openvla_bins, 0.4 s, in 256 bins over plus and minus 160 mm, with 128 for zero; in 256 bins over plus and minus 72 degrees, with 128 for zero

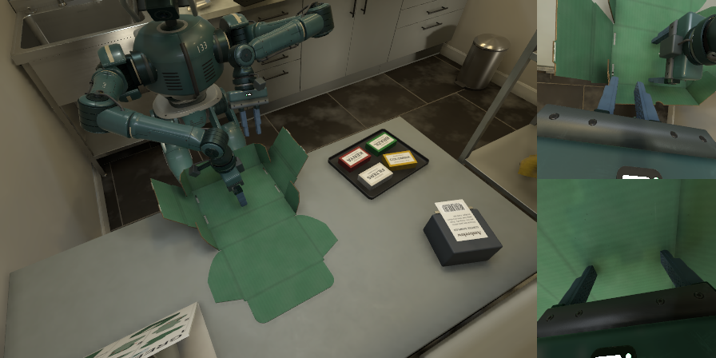R -99 32 933, 17 59 79, -45 -67 60, 100. L -48 -143 908, 13 93 34, -94 22 -24, 26. Base. Camera 1542, -5 -65 -76

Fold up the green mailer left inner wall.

128 126 126 128 128 128 232 157 140 103 140 82 102 195 128 128 128
